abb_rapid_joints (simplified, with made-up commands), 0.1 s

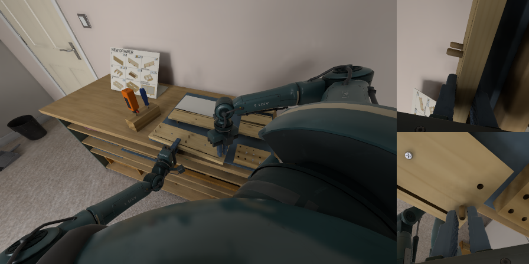R joints 81 84 -105 125 -96 76 55, 284 -344 74, -17 5 -98, -25 -97 -1, 14. L joints 52 -5 -107 56 -91 -32 66, 472 -244 44, 49 -87 0, 0 0 -100, 18. Torso joints 468. Base. Head -40 46. Camera 91 -51 547, 53 -45 -72, -64 -77 0
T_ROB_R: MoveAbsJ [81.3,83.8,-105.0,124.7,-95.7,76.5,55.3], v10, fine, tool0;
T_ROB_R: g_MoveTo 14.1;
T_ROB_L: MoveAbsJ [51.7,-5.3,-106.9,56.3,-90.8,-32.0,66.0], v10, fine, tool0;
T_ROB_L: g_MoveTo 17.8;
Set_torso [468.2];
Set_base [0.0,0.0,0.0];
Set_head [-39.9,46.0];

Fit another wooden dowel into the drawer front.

T_ROB_R: MoveAbsJ [81.4,84.4,-104.8,125.5,-96.5,76.2,55.7], v40, fine, tool0;
T_ROB_R: g_MoveTo 21.1;
T_ROB_L: MoveAbsJ [51.7,-5.3,-106.9,56.2,-90.5,-31.7,65.8], v30, fine, tool0;
T_ROB_L: g_MoveTo 0.0;
Set_base [-0.2,0.0,0.0];
